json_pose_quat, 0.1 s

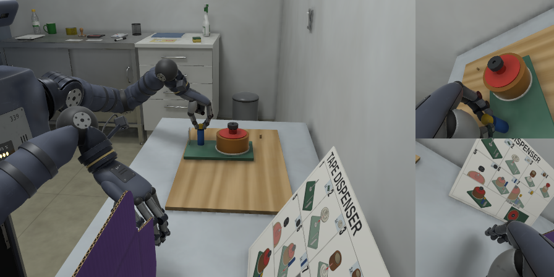R 539 -61 118, 0 0 -100, 100 0 0, 96, tips 15 -12 123, 21 106 124, 4 106 125, -13 107 122, -28 104 102. L 389 508 99, 0 0 -100, -71 -71 1, 9, tips 15 -36 124, 24 -60 125, 6 -60 125, -10 -42 56, -22 -42 51. Base. Camera 918 -535 556, -40 83 -40, 90 43 -1
{"right": {"position": [0.539, -0.061, 0.118], "rotation": [0.000, 0.707, 0.707, 0.000], "gripper": 0.096, "thumb": [0.015, -0.012, 0.123], "index": [0.021, 0.106, 0.124], "middle": [0.004, 0.106, 0.125], "ring": [-0.013, 0.107, 0.122], "little": [-0.028, 0.104, 0.102]}, "left": {"position": [0.389, 0.508, 0.099], "rotation": [0.002, 0.924, -0.382, -0.001], "gripper": 0.009, "thumb": [0.015, -0.036, 0.124], "index": [0.024, -0.060, 0.125], "middle": [0.006, -0.060, 0.125], "ring": [-0.010, -0.042, 0.056], "little": [-0.022, -0.042, 0.051]}, "base": [0.000, 0.000, 0.000]}

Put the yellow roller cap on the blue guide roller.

{"left": {"position": [0.388, 0.508, 0.097], "gripper": 0.000, "thumb": [0.017, -0.047, 0.119], "index": [0.023, -0.054, 0.123], "middle": [0.006, -0.056, 0.122], "ring": [-0.011, -0.042, 0.056]}}
